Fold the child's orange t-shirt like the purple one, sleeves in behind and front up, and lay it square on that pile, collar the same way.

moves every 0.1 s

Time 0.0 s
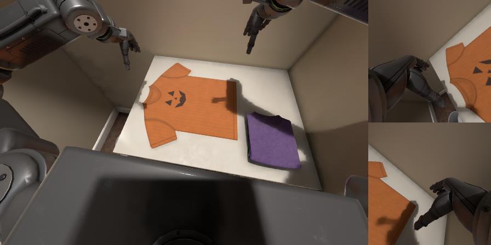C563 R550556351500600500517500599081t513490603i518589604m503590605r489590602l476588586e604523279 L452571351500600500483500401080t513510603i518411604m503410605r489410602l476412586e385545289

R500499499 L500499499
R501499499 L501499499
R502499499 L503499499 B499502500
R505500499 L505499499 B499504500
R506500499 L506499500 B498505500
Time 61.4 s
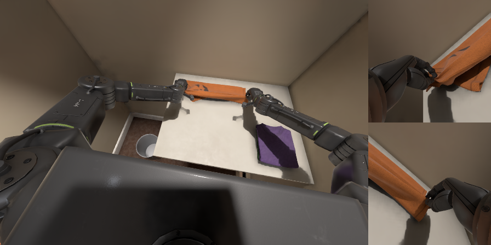C563 R592643363506594534516465592000t513542601i517553606m503549605r489543603l476545592e612578263 L498643378506594534484535408000t513459601i524455604m505451605r489457602l477455591e429577314

R499500495508500499500 L498499495505500499500
R499500494510500498500 L498500494507500499500
R499501494511500498500 L498500494508500498500
R499501493511500498500 L498501494509500498500
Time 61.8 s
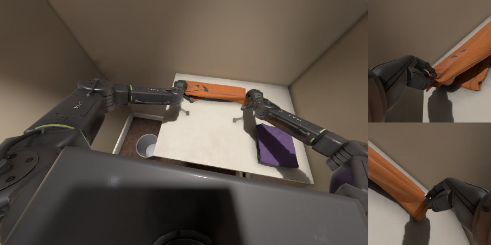C563 R592643362507591542515458589000t513542601i517553606m503549605r489543603l476545592e612581259 L498643377507592539485540409000t513459601i524455604m505451605r489457602l477455591e428579312

R499501493512500498500 L499501494509500498500e500507496
R498500493512500498500 L498501493509500498500
R498500493512500498500e496513490 L499500494509500498500
R498500494511500498500 L498500494508500499500
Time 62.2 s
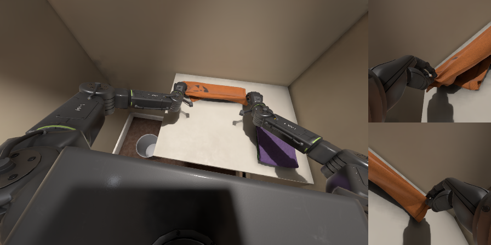C563 R591643360509584554514445582000t513542601i517553606m503549605r489543603l476545592e611587255 L498643376509587549486550414000t513459601i524455604m505451605r489457602l477455591e427581311

R499500494510500498500 L498500494508500499500
R499501495509500498500l500499500 L498500495507500499500
hold
Rm501488494
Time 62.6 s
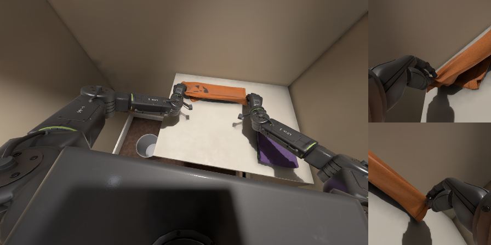C563 R591644359511578562513437577000t513543601i517553606m503549605r489543603l476545592e610589252 L497643375510583555486556418000t513459601i524455604m505451605r489457602l477455591e427583310

hold
hold
hold
R499499497 L499500497
R499500495 L499502496
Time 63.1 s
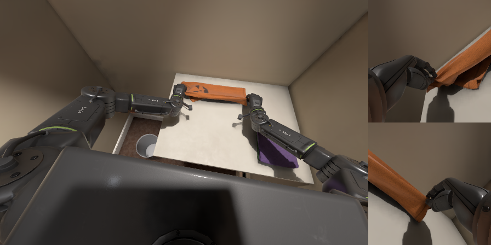C563 R591644359511577563513436576000t513543601i517553606m502549605r489543603l476544592e610590252 L497644374510582556486557419000t513459601i524455604m505451605r489457602l477455591e427584310

R499502494501500500500 L498503494
R499503493 L498504494
R499504492 L498504493501500500500
R498504492 L498504492
